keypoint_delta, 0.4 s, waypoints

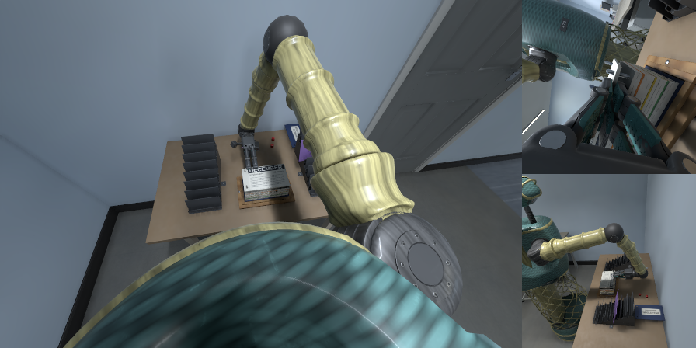R -40 625 494, 16 7 -99, -1 100 6, 4. Base. Head -30 54. Camera 1476, 0 81 59, 100 0 0

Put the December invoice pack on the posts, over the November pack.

R499500499501490500500512502 B500500500
